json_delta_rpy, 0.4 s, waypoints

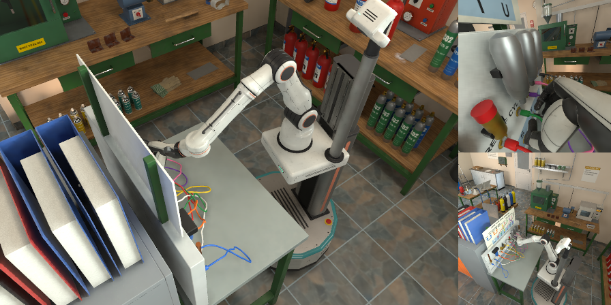R 779 -13 190, 65 15 -74, 22 -97 0, 12, tips 25 43 155, 25 91 157, 9 62 104, -14 57 93, -31 55 84. Base. Camera 831 952 1409, -26 -58 -77, -92 39 1

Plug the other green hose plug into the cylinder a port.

{"arm": {"position": {"x": -10.8, "y": -3.2, "z": 12.4}, "grip": 0.08, "thumb": {"thumb_x": -0.2, "thumb_y": 0.4, "thumb_z": 0.0}, "index": {"index_x": 0.0, "index_y": -1.0, "index_z": 0.0}, "middle": {"middle_x": 0.5, "middle_y": 0.1, "middle_z": 1.2}, "ring": {"ring_x": 0.0, "ring_y": 0.3, "ring_z": 1.5}, "little": {"little_x": 0.9, "little_y": 0.0, "little_z": 1.0}}}
